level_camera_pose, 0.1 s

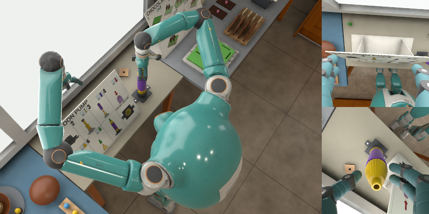R -12 1240 773, -1 100 1, 11 1 -99, 48, tips 0 -33 145, 12 32 146, -12 32 146. L -300 1090 557, 0 100 0, 60 0 80, 126, tips 0 75 145, 12 -74 147, -12 -74 147. Base. Camera 1466, 6 90 43, 100 -6 0
R497810443499600501511501401048t500500500i500500500m500500500 L425772389500600500560500580126t500500500i500500500m500500500 B500500500

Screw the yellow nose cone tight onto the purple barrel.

R497810443499600500556501417049 L425773389500600500560500580126
